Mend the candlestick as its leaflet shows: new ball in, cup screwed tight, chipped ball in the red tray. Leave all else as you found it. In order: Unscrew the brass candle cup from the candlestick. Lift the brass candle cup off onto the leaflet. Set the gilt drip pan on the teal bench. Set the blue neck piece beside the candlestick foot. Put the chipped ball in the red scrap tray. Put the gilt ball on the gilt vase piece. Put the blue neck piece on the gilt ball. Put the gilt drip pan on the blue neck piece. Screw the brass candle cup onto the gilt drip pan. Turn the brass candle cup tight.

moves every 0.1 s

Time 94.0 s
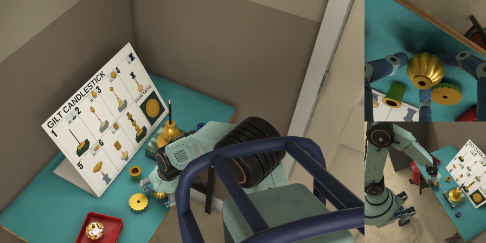C549 R484780422482597518449507414053t500466646i530518646m470517646e532653366

Rt500505500i497498500m504498500
Rt500499500i500499500m501499500
Rt500504498i495497498m506497498
Rt500509497i489493496m511493496
Rt500513496i485491495m515491494
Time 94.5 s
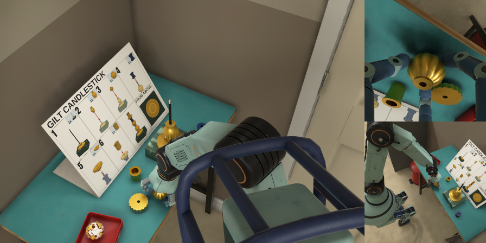C549 R484780422482597518449507414047t500469646i528516646m473516646e532653366

hold
hold
R502488498i486492495
R505475496
R506462495
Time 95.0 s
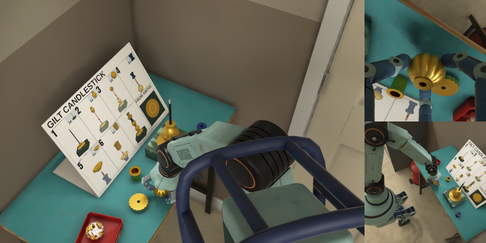C549 R485772421482597518449507414046t500469646i527516646m473515646e535652362

R506454498
R504449503500502500500
R502448508500503500500
R501448513500504499500
R500450516499504499500
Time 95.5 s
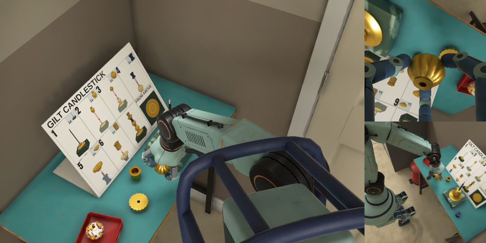C549 R487744425483597520445507417046t500469646i527516646m473515646e546648350

R499450518499504500500
R499450518500503500500
R499450518500503500500
R499452521500504500500
R502459530500504500500
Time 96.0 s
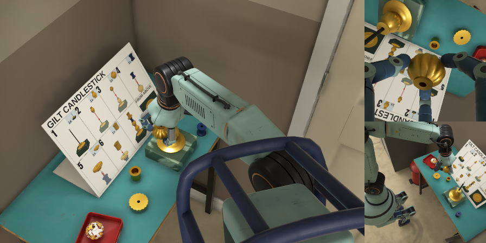C549 R486717435484597520439506421046t500470646i527516646m473515646e545648350

R504468538500504500500
R507481546500503500500
R509492551501502500500
R509500548501502500500
R507504541501502500500
